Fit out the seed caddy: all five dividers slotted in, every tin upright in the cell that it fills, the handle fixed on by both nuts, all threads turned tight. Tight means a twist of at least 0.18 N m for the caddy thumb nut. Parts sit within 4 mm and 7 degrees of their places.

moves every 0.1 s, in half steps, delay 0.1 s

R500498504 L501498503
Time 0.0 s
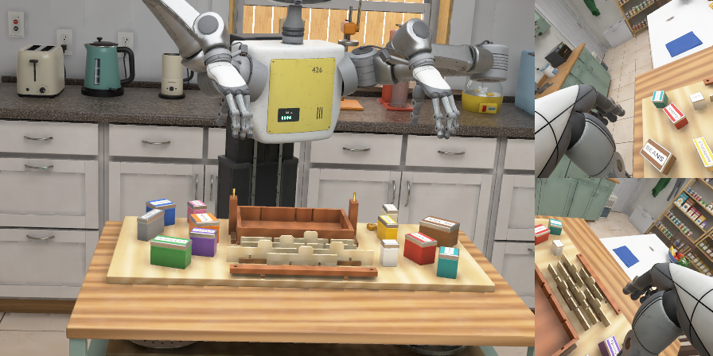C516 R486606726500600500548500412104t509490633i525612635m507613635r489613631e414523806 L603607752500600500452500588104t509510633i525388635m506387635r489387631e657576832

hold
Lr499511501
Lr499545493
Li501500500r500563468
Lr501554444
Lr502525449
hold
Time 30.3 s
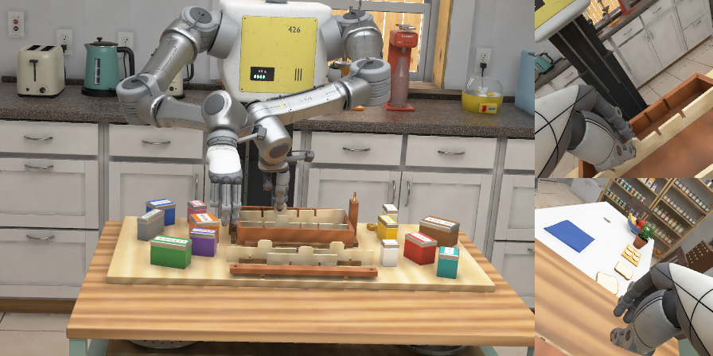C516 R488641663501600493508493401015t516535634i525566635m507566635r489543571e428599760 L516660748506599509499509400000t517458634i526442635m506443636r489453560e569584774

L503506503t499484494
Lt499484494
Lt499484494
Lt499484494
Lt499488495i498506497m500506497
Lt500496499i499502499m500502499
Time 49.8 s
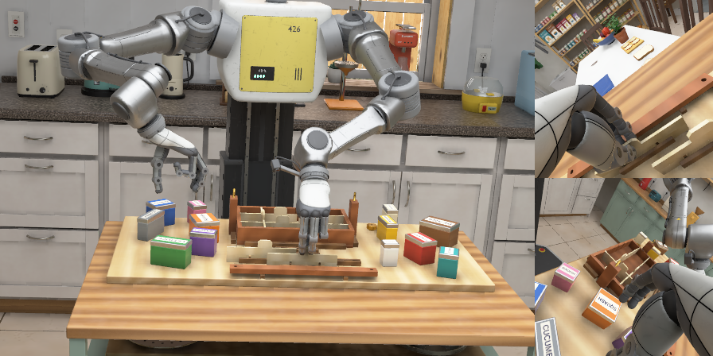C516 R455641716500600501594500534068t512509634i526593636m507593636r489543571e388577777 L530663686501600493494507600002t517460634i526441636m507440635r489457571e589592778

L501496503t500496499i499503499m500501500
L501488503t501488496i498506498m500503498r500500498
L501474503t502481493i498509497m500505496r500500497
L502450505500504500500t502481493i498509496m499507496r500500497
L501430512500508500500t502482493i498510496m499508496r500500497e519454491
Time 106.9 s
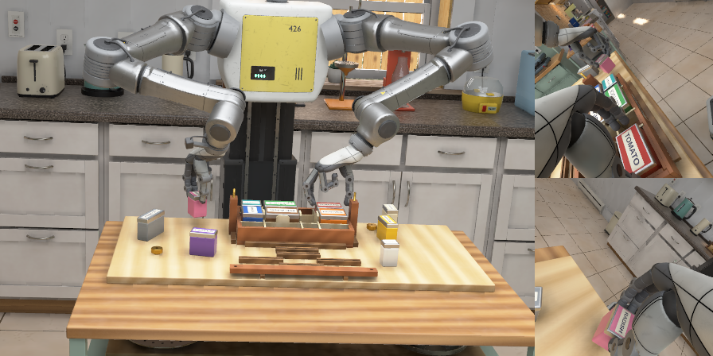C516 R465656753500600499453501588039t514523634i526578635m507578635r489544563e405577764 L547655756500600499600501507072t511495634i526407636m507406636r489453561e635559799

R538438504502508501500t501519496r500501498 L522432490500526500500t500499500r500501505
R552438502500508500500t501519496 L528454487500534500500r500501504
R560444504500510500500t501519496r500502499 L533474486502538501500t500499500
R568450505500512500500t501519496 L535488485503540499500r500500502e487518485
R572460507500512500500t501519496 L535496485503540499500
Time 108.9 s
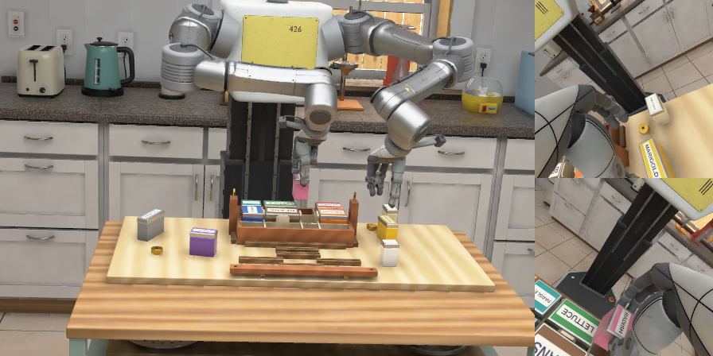C516 R530644756499600500491500600039t514523634i526578635m507578635r489547560e454577751 L580650740499600501532501405076t511495634i526403636m507403636r489456571e620570787

R510502502t500519496 L508524497499510497500
Rt500519496
R498498504t500519496
Rt500519496e507494499 L498498504498500499500
Rt500519496
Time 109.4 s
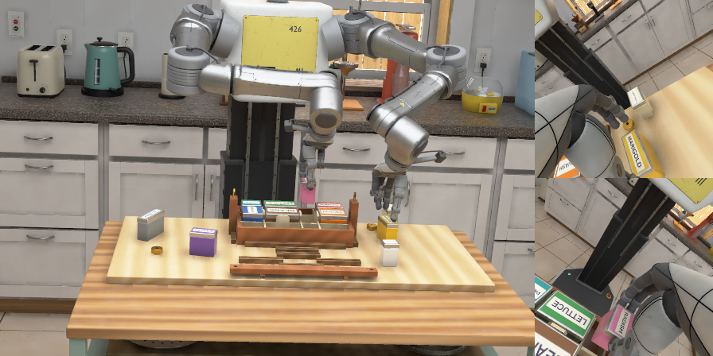C516 R533646756500600500493500600039t514523634i526578635m507578635r489547560e456579751 L582656739500600501522501403076t511495634i526403636m507403636r489456571e617574786

Rt500519496
Rt500519496
Rt500519496
Rt500519496
R495498502t500519496
Rt500519496 L497498501
Rt500519496
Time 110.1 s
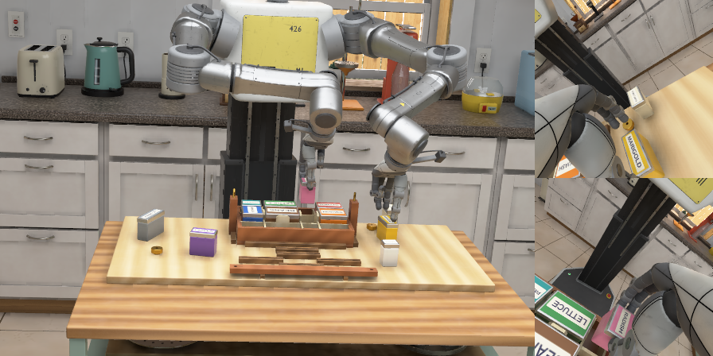C516 R533646756500600500493500600039t514523634i526578635m507578635r489547560e456578751 L582656739500600500522500403076t511495634i526403636m507403636r489456571e617574786

Rt500519496
Rt500519496m499491497
Rt500519496
R498498504499502502500t500519496 L497500505498502499500
R501498503t500519496 L496506505
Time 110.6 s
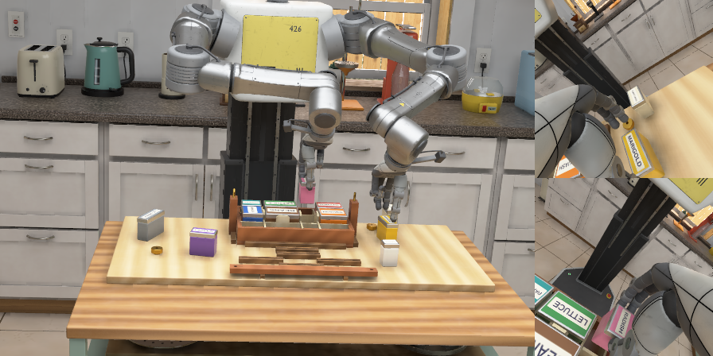C516 R533646756500600500493500600039t514523634i526578635m507578635r489547560e456578751 L582656739500600500522500403076t511495634i526403636m507403636r489456571e617574786

R501500503497502501500t500519496 L496514505
R501504503497504501500t500519496 L498520504
R499510502497502501500t500519496 L498522504
R499516502t500519496 L498522504t500499500i499501500m500502500
R499524502t500519496 L499516502t501495500i499504500m500505500
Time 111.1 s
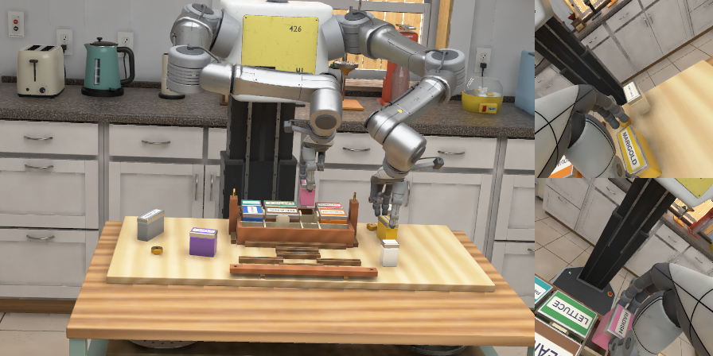C516 R533647756499600498495502600039t514523634i526578635m507578635r489547560e457578751 L582661739500600500522500402076t511495634i526403636m507403636r489456571e617577786

R498530504t500519496 L499508502t501492500i500508500m500508500
R498534504t500519496 L497502503t502490500i500510500m500510500
R497536503t500519496 Lt502489500i500511500m500511500
R497536501t500519496 Lt500499500i500499500m500501500
R499534502t500514497i499493498m500493498 Lt500492500i500501500m500502499r500500499
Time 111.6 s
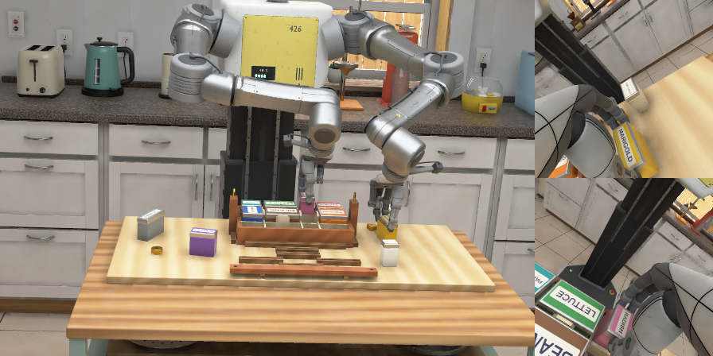C516 R533656756499600498495502600039t514523634i526578635m507578635r489547560e458583752 L582663739500600500521500402062t512490634i526411636m507412636r489456571e616578786

R499526502t500505499i500498499m500498499 Lt501484499i499504500m500505498r500500497
R497516501t500499500i500501500m500501500 L499498502t501480498i499508499m500509498
L499490502t501481498i499509499r500500497
R498498504i500501500m500501500 L498476504t501480498i499510499m499511498r500500497e497486497
R498490504t500499500i500501500m500501500 L498454504t501481498r500500497e502470496
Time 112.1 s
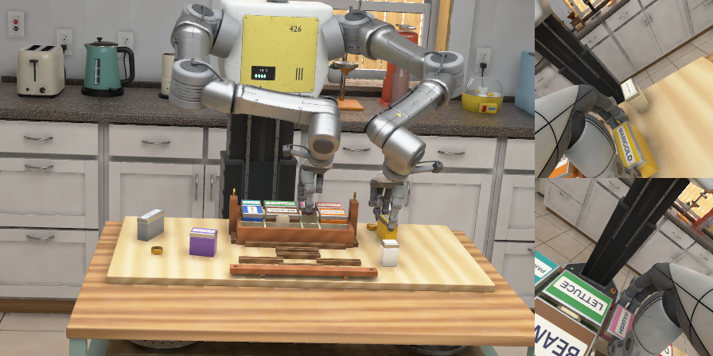C516 R533661756499600498495502600042t514521634i526579635m507579635r489547560e459587753 L582662739500600500522500402061t512488634i526410635m507410635r489456568e616578786

R498478504t500498500i500503500m500503500 L497436501500498500500t501481498r500500497
R497460501t499495500i500505500m500505500r500499503e501476494 L492422498500490500500t501480497r500499497
R493444501500502500500t500498500i500502500m500502500r500498505e491462491 L485414500500484500500t501480497r500499497
R478428496t499496500i500504500m500504500r500499506 L478412496502476501500t501480497r500499497
R460422490500504500500t499495500i500506500m500506500r500499506 L471416496502468501500t501481498
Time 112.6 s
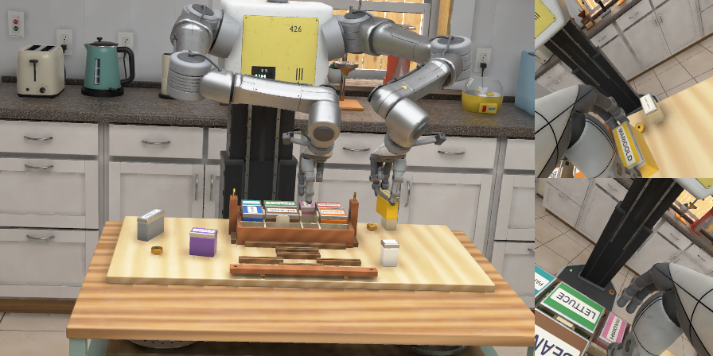C516 R532652756499600498495502600050t513517634i526583635m507583635r489545564e457582752 L580644739500600499529499404061t512488634i525411635m507411635r489455563e619568787

R438430482500508500500t499491500i500509500m500509500r500499505 L468430494500464500500t501481498m500511498r500499498
R421444477501512498500t498490500i500511500m500511500r500498504 L468446494500464500500t500481498e500474500
R408464475503512499500t498489500i500511500m500511500r500499503 L468468494502464501500t500481498r500498499e496484498
R403480473502512501500t498489500i500511500m500511500 L468484492500462500500t500481498e498492499
R403492471502512501500t499491500i500509500m500509500 L470496493499462502500t500480498e501500498
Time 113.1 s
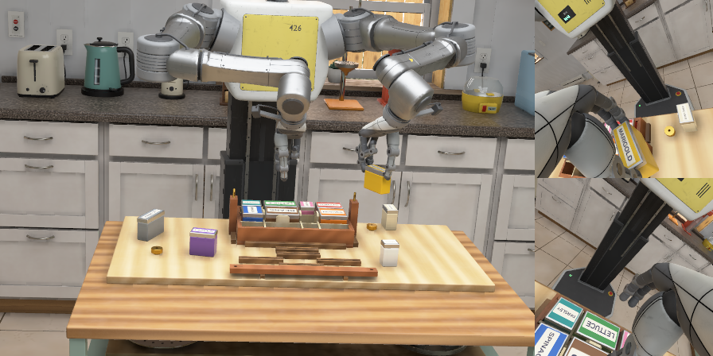C516 R514638750500600498504502600078t511504634i526598635m507598635r489543571e439572752 L572631737501600500558500419061t512488634i525411635m507411635r489453560e622559788

R405498472502512501500 L470498493499464502500t500480498
R405498472502514501500e428492522 L469496495499464502500t500480498
R404498473502514501500e432490524 L469498495500464500500t500480497
R404500473500512500500e433488526 L469502495500462500500t500480497
R404504473499512502500e439494527 L469510495499462502500t500480497
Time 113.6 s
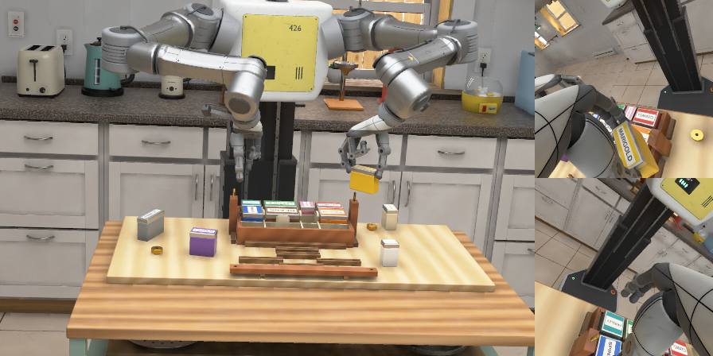C516 R489637742500600499516501599092t510497634i526605635m507605635r489544571e417569757 L564631734501600501582500443061t512488634i525411635m507411635r489453560e623558789

R404512473499512502500e445500528 L472516494497464501500t500481498i500510499
R406522474500512500500e452504527 L472524494497464501500t500481498
R407534472500512500500 L471528496499464502500t500481498
R405542472500512500500 L469530495499464502500t500480497i499509499
R407546472500512500500 L471532496500464500500t500480497
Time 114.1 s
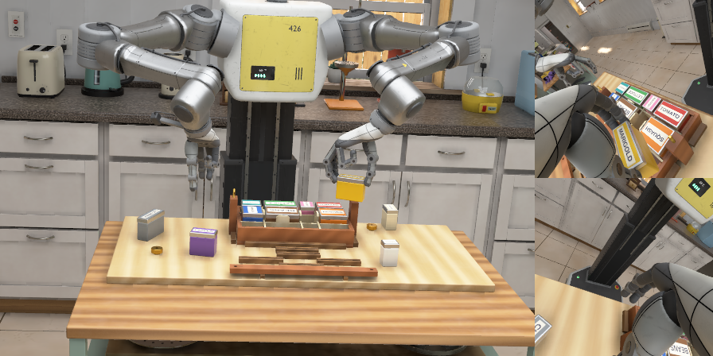C516 R464643735500600499527501596092t510497634i526605635m507605635r489544571e401569766 L556636732500600501596500473061t512488634i526411635m507411635r489453560e625559790

R406546474499514502500 L471532496499464502500t500480497
R416542477499512502500e485514513 L473530496497466501500t500480498e493504497
R428536480499510502500 L478526496497470501500t500480498e491500491
R450526488 L486518498498478499500t500480498e489498490
R469516495499504502500 L491510500498488499500t500480498e492500494
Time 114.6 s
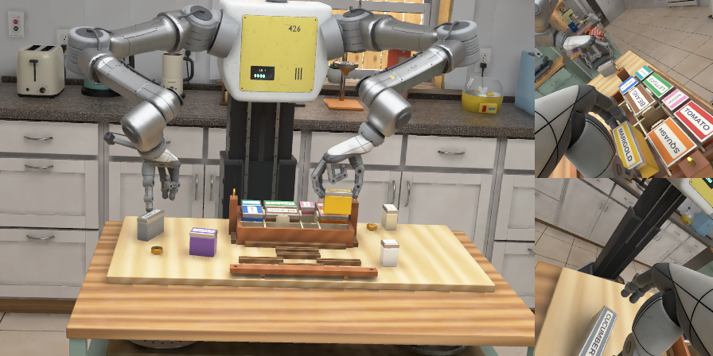C516 R442655728500600500537500593092t510497634i526605635m507605635r489544571e394573771 L549644730500600501600500503061t512488634i526411635m507411635r489453560e625559790

R487504499 L497502501t500480498e494504495
L500500504499498502500t500480498e495504496
Lt500480498e497508497
Lt500480498
R501498503 Lt500480498
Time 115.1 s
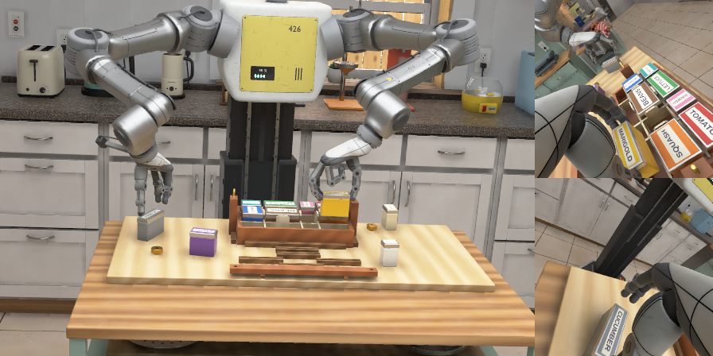C516 R439656727500600500538500593092t510497634i526605635m507605635r489544571e393574772 L548645729500600500600500507061t512488634i526411635m507411635r489453560e624558790

Lt499480498
R504496502 L503498503t499480498
L505498503t499480497
R505496503 Lt499480497
Lt499480497
Lt499480498
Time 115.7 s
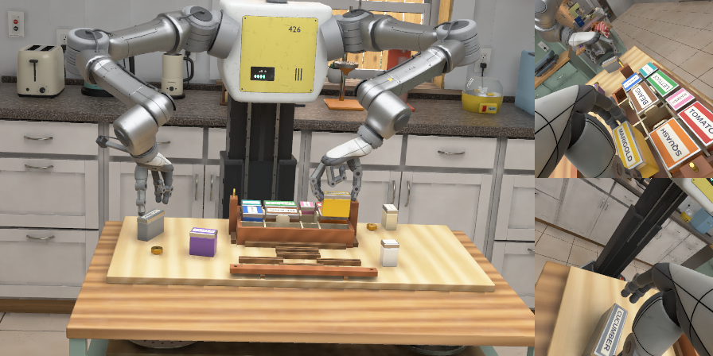C516 R439656727500600500538500593092t510497634i526605635m507605635r489544571e393574772 L549645729500600500600500507061t512488634i526411635m507411635r489453560e625558790

Lt499480498
R501500503 Lt499480498
R501504503501498498500 L500498504499500497500t499480498
R500510504 L498500504497500497500t499480498
R500518504 L499502502497500497500t499480497
R503524503 L499508502497500497500t499480497
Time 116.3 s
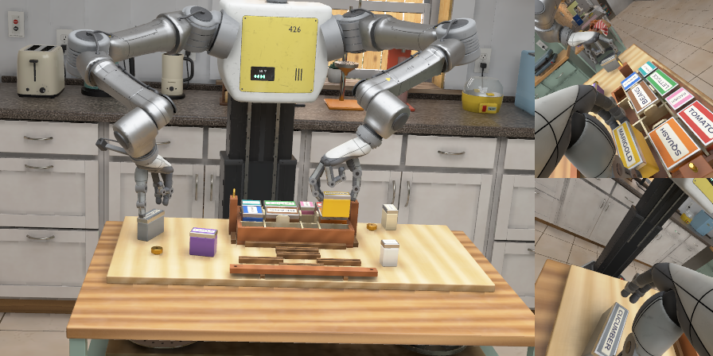C516 R439658727501600500537500593092t510497634i526605635m507605635r489544571e393575772 L549646729501600499600499507061t512488634i526411635m507411635r489453560e624557790

R503524503 L501514503t499480497
R503520503t500502500i500497500m500497500 L503520503t499480498
R501512503t501506500i500493500m500493500 L504526502t499480498
R501506503t501509500i500490500m500490500 L503534503t499480498
Rt502510500i500489500m500489500 L501538503t499480498
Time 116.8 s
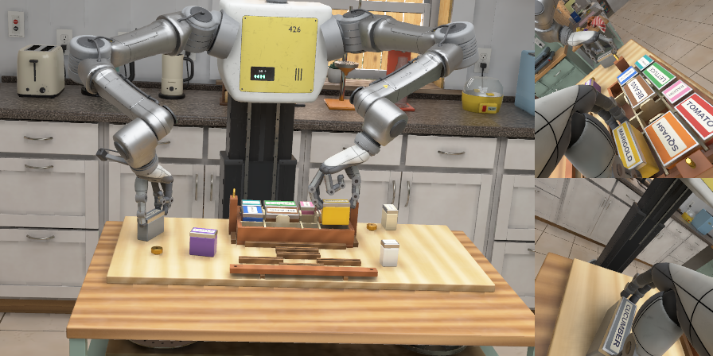C516 R439663727501600500537500593087t510499634i526602635m507602635r489544571e394578771 L549650729503600498600497507061t512488634i526411635m507411635r489453560e623560789

Rt500502500i499500500m500494500 L500538504t499480498e490526493
Rt500507501i499498501m500498500r500500499 L501538503t499480497e486524491
Rt501515501i499495501m499496500r500500497 L501530503t499490499i500504500m500505499e488528492
Rt501522500i500491500m499493499 L500522504t500500499i500501500m500501500e493524497
R503496503t501520500m500492499r500500497 L501512503t500501500i500499500m500499500e495516497
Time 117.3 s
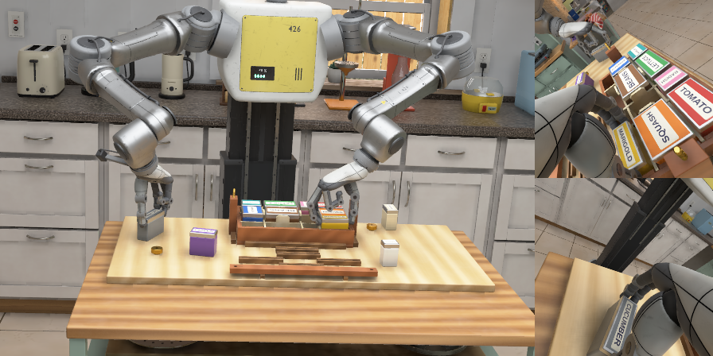C516 R439664727501600500537500593078t511503634i525597636m507597636r489544569e395578771 L549661729503600499600497507062t512489634i526411635m507411635r489453560e621566788

R503490503t501519500i500491500m500491499r500500497
R501482503t500519500i499490500r500500497 L503496503t500500501i500498500m500498500
R502468501t500519500r500500497 L503482503i500498500
R504456502500502500500t500519500r500501497 L501468503t499504500i500495500m500495500
R507444503t500519499i500491500r500501497e500470496 L501452503500498500500i500495500m500495500r500502505
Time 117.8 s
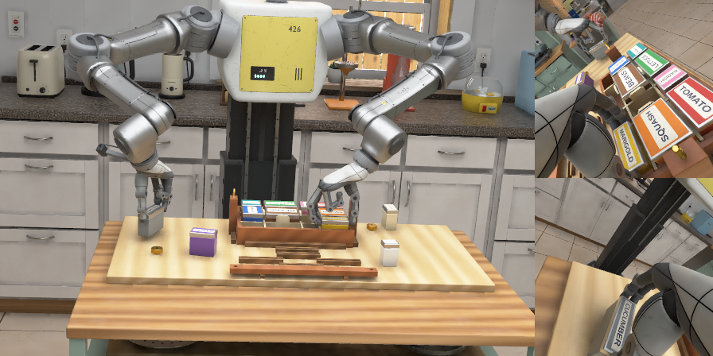C516 R439659727500600500537500593077t511504634i525596635m507597635r489544565e394577772 L549660729503600498600497507066t512491634i526409635m507409635r489453560e621566788

R509450504500504500500t500519499r500501497 L500456504t500503500e510494507
R505472503t500519499 L503474503r500501506e515534511
Rt500519500r500501498 Lr500501506e518572517
Rt500519500 Lt500499500r500501505e515590520
Rt500519500r500502499 Lr500502504e510590522
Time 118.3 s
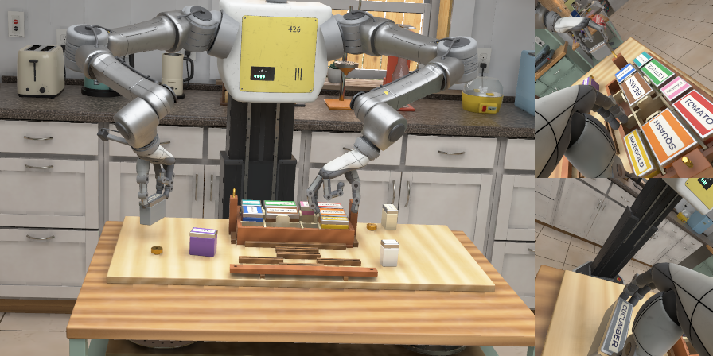C516 R440652727501600500539500592077t511504634i526596635m507597635r489545561e392572772 L549653729503600499600497507074t511494634i526404635m507404635r489455568e626569791

Rt500519500i499492500 L501500503r500501502e502590521
Rt500519500 Le494592522
Rt500519500 Le484594519
R505492503t500519500 L501498503t500499500i500503500m500502500e480586519
R516472503499506502500t500519500 L508494497500492500500t501495500i500506500m500505500e487554514
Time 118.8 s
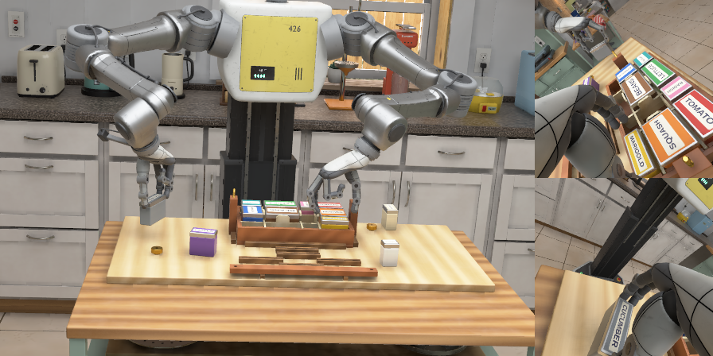C516 R440652727501600500539500592077t511504634i526596635m507597635r489547560e392572772 L549653729503600499600498508073t511494634i526404635m507404635r489457571e627592797

R532446502499512502500t500519500 L512490492500484500500t501492500i500509500m500509500
R547432502500518500500t500519500 L517490486499474502500t502490500i500510500m500510500
R559432505500522500500t500519500 L522494481499466502500t502489500i500511500m500511500
R565436503500526500500t500519500 L525498479500462500500t501491500i500505500m500505500
R567438502501528498500t500519500 L525500479498462499500t500497500i500504500m500505500
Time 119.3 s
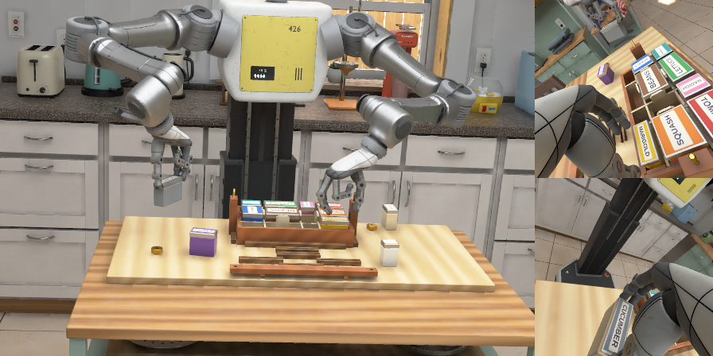C516 R451638728499600500552500586077t511504634i526596635m507597635r489547560e392566772 L553652725502600500596498528048t513482634i526418635m507417635r489457571e627599801

R567448502501528498500t500519500 L523500478497462501500t500498500i500502500
R567460502500528500500t500519500e517482488 L525498479499462502500t500498500i500503500e502510505
R566474504498526499500t500519500e519488487 L525498479500460500500t500501500i500501500e503508508
R567482502499526497500t500519500e518496484 L528498478498460499500t500498500i500501500m500502500
R567490502501526498500t500519500e522504486 L526498477497462501500t500499500i500499500m499500500
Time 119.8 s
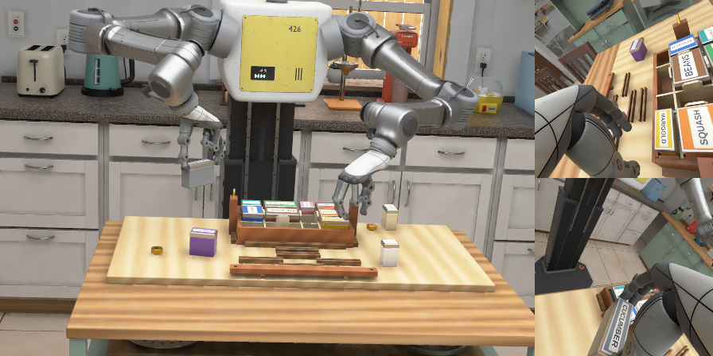C516 R468628727500600500571500570077t511504634i526596635m507597635r489547560e395561770 L559652719502600501580498560041t514479634i526421635m507421635r489457571e629601804

R567496502500528500500t500519500e523504484 L524498476497462501500t500499500m499500500
R566502504498528499500t500519500e519506487 L525502479500460500500m500499500
R566504504499528497500t500519500e520506485 L525496479498460499500
R566512504499526497500t500519500e526508481 L523498480498462499500
R567520502498526499500t500519500 L523498478497462501500
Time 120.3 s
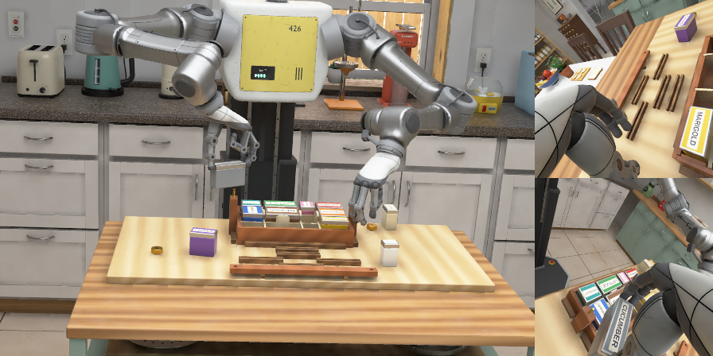C516 R486628728500600501586500550077t511504634i526596635m507597635r489547560e399561766 L565652712501600500554499584041t514478634i526420635m507421635r489457571e629605806

R567528502498526499500t500519500 L523500478499460502500
R567532502498528499500t500519500 L526500477500460500500
R566536504498528499500t500519500 L524502476498462499500
R565538503498528499500t500519500 L523504478498462499500
R564536505498526499500t500519500e537516482 L523508478498460499500
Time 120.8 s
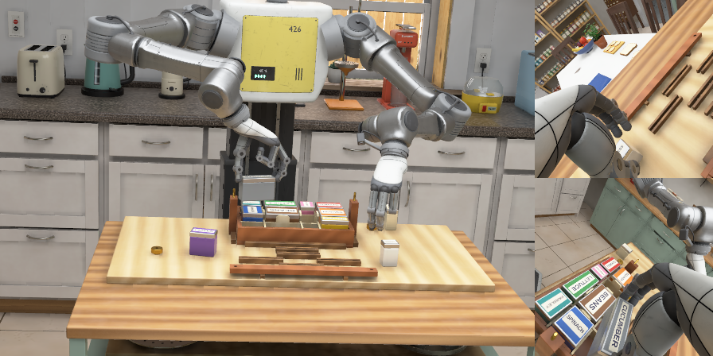C516 R502635727499600500595500530077t511504634i526596635m507597635r489547560e407564762 L571652706500600500525500597041t514478634i526420635m507421635r489457571e625609805

R562534504498524499500t500519500e542514480 L523512480498462499500
R552530502498522499500t500519500e539514483 L523512480498464499500
R543526502498518499500t500519500e533518486 L519514482500468500500
R528514502498512499500t500519500e519510493 L513504486498476499500
R514512504498506499500t500519500e513510495 L507506494499486497500
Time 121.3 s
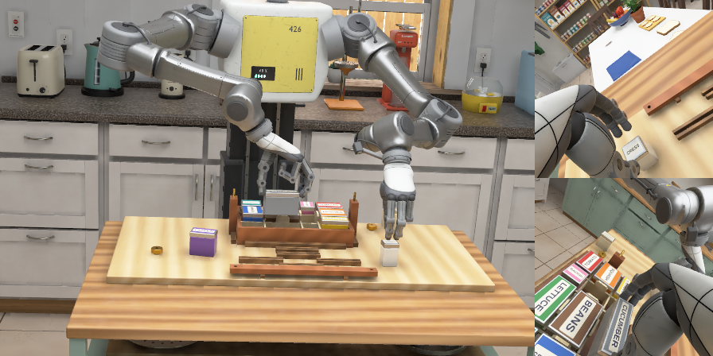C516 R516644727500600501600500510077t511504634i526596635m507597635r489547560e416567758 L577655700499600500492500600041t514478634i526420635m507421635r489457571e619613803

R507504503t500519500 L504500500
R503498503498502499500t500519500 L501498503500498500500
Rt500519500
Rt500519500
Rt500519500
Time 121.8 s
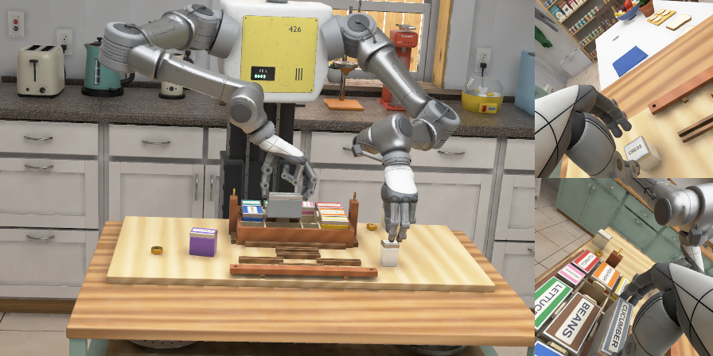C516 R519645728500600500600500506077t511504634i526596635m507597635r489547560e417568757 L578656699500600500485500599041t514478634i526420635m507421635r489457571e618614803

Rt500519500m500491499 L499498502
R499500502t500519500 L497498501
R498502504t500519500
Rt500519500
Rt500519500
Rt500519500
Rt500519500
Rt500519500 L501500503
R502498501503504499500t500519500 L501504503
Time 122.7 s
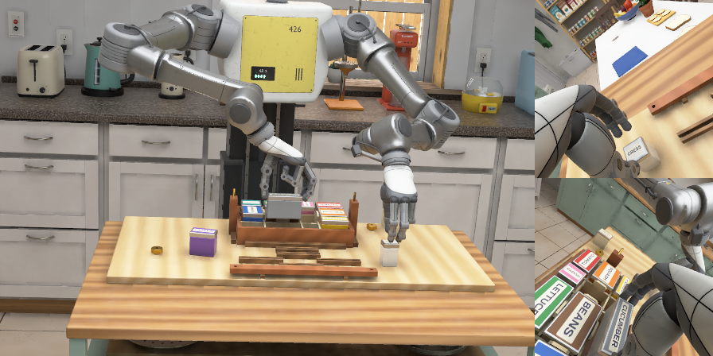C516 R518646728500600500600500506077t511504634i526596635m507597635r489547560e417568757 L578656699500600500485500599041t514478634i526420635m507421635r489457571e617614802

R503498499504506500500t500519500 L501510503
R503500499506508501500t500519500 L499518502
R500506500504506500500t500519500 L499522502
R499512502t500519500 L500524504
R499518502t500519500 L500518504t501497500i500503500m500504500
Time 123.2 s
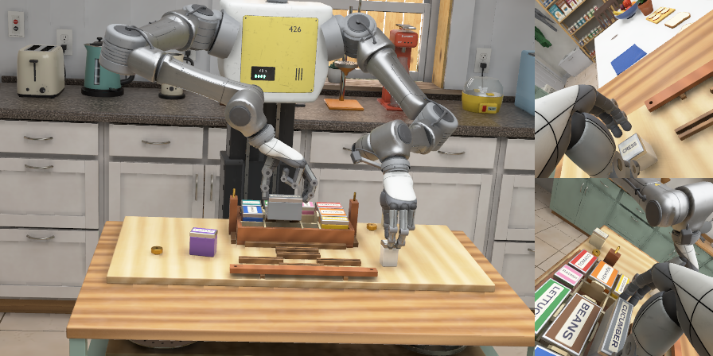C516 R519647727500600504600500502077t511504634i526596635m507597635r489547560e417569757 L578661698500600500485500599041t514478634i526420635m507421635r489457571e616616803

R501522503t500519500 L501512503t501493500i500507500m500507500
R501528503t500519500 L499506502t502490500i500510500m500510500
R499532502t500519500 L499502502t502489500i500511500m500511500
R499534502t500519500 Lt500497500i500505500m500502500
R500532504t500519500 Lt500494498i499502499m500502498
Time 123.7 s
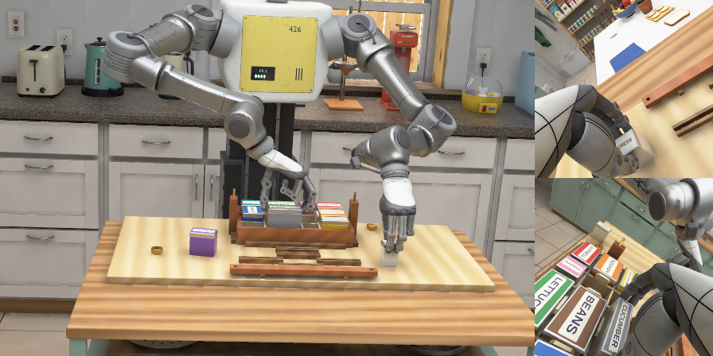C516 R519654727500600504600500502077t511504634i526596635m507597635r489547560e418573757 L578663698500600500485500599026t515472635i526429636m507429637r489457571e616617804

R500528504t500510500i499496500m500495499 Lt501486496i499504498m500505497r500500497
R499518502t500500499i500499500m500499500 Lt502480494i498507497m499509496
R499508502t500499500i500501500m500501500 L501494503t501482495r500500497
L501486503t502482495i499510498m499510497r500500497
R500494504t500500501i500501500m500501500 L499470502t501482495r500500497
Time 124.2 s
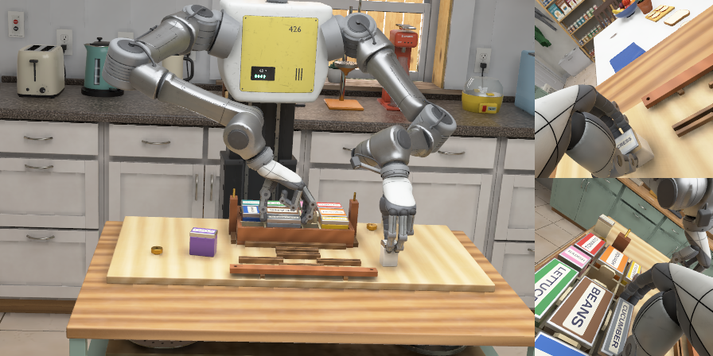C516 R519660727500600504600499502080t511501633i526597635m507598635r489547560e419578757 L578663699500600500485500599025t515470634i525428635m506429635r489457568e616617804

R500484504i500502500m500502500 L498454504t501482495r500500497
R499470502t499496500i500504500m500504500e504480495 L492438507t501482494i499509497r500499497
R496458500i500504500 L480428515t501481494r500499497
R485460495500502500500t500502500i500495500m500495500r500496511 L461430526500502500500t501481494r500499497e504476486
R465474486500504500500t501508500i500495500m500495500 L444440540500504500500t501481495
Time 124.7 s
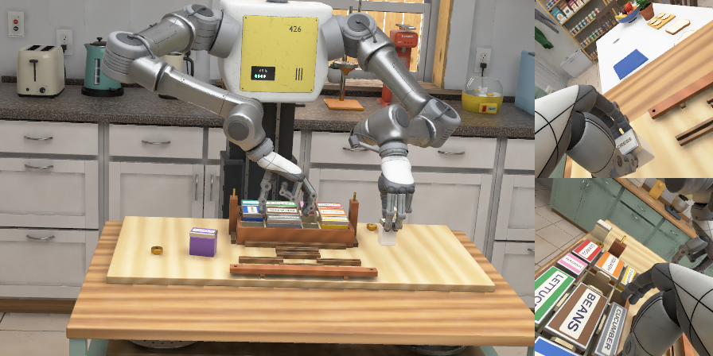C516 R518654727500600503600500501087t510498634i526601635m507602635r489547561e418574757 L575649700500600499485501599025t515470634i526429635m506429636r489456563e618613802

R445488472500506500500t502510500i500495500m500495500r500498509 L432458548t501482495r500499498
R424496460497508501500t501503500i500497500m500496500 L423476553502504501500t501482495
R412498453497508501500t500503500 L418490554503506499500t501481495r500498499
R406500450497508501500m500498500e459496521 L417496556t501481495
R406502450497510501500t500509500i500496500m500497500r500500498e465496519 L419502557502504501500t501481495
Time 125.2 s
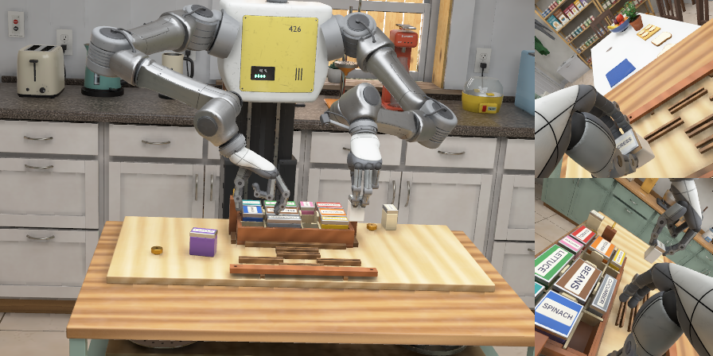C516 R500651717501600502600500495071t511507634i526594635m507594635r489544571e408571761 L557642713500600499489501599025t515470634i526429635m506429636r489454560e615614801

R408508451497510501500t500501500i500499500m500499500r500499500 L421506556502506501500t501481495
R412512453497508501500t500503500i500498500m500497500r500499500 L427510552t501481495
R418516458497508501500t500497500i500502500m500501500r500500501 L434514547500504500500t501481495e469516496
R436518466499506502500 L448514536t501481495
R457512478499504502500 L469510525t501481495
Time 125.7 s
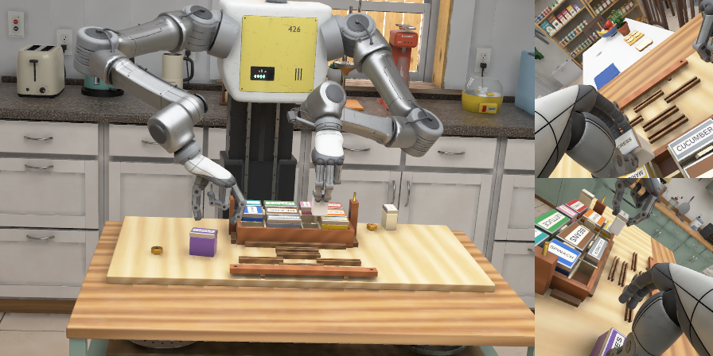C516 R479654705501600500599499488065t512511634i526592635m507592635r489543571e399572767 L539644725500600499492501600025t515470634i526429635m506429636r489453560e607620800

R478506490 L484506515502502501500t501481495
R493500497 Lt501481495
L500498504t501481495
Lt501481495
Lt501481494
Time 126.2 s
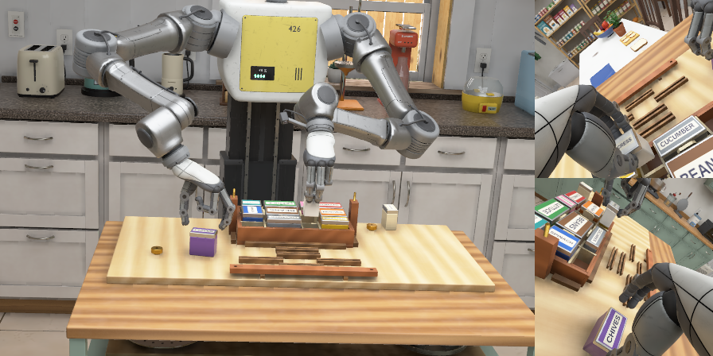C516 R473656702500600500599500487068t512509634i526593635m507593635r489543571e398574768 L534646728500600500493500600025t515470634i526429635m506429636r489453560e605621800

Lt501481494
Lt500481494
R503496503 L504498502t500482495
Lt500482495
R503496503 Lt500482495
L503498503t500481495
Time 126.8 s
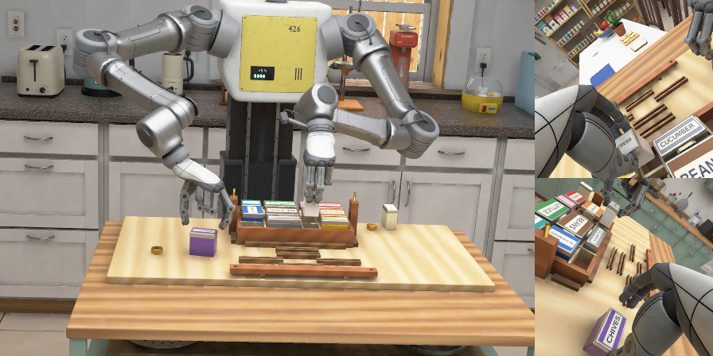C516 R473656702500600500599500487068t512509634i526593635m507593635r489543571e398574768 L534646728500600500493500600025t515470634i526429635m506429636r489453560e605621800

Lt500481495
Lt500481495
R504502502500502500500 L503498503498500499500t500481494
R504506502 Lt500481494
R503514503 L502500505498500499500t500481494
R503520503 L502504505499502497500t500482495
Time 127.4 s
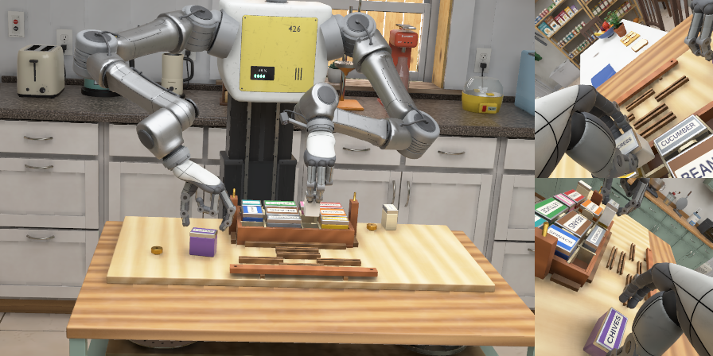C516 R473657702500600500599500486068t512509634i526593635m507593635r489543571e399574768 L535646728501600499493501600025t515470634i526429635m506429636r489453560e605621800

R503524503 L503510503t500482495
R501522503t500501500i500498500m500498500 L501516503498500499500t500482495
R501516503t501504500i500495500m500495500 L501524503t500482495
R501508503t501507500i500491500m500491500 L501530503t500482495
Rt502510500i500490500m500490500e510500493 L503536503t500482495
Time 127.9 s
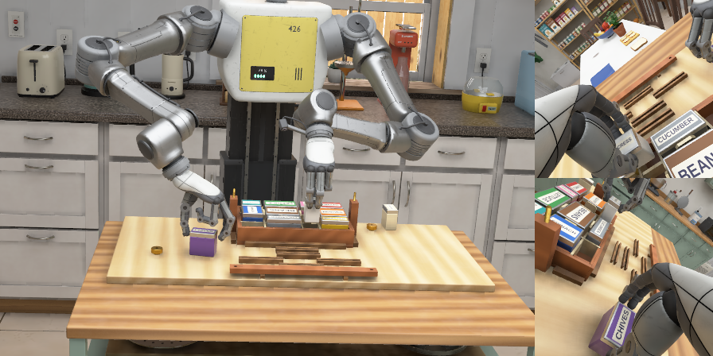C516 R473663702500600500599500486063t512511634i526590635m507590635r489543571e400578767 L535650728502600498494502600025t515470634i526429635m506429636r489453560e605623802

Rt502510500i500489500m500489500 L503538503t500482495
Rt500501500i500499500m500499500 L503538503t500482495
Rt500509499i499498500m499497499r500500498 L501536503t500486496i499507498m500507497
R501498503t501518498i499495499m499495498r500500497 L501526503t500495499i500502499m500502499
R501496503t501520497i499492499m499492498r500500497 L501514503t500501500i500499500m500499500
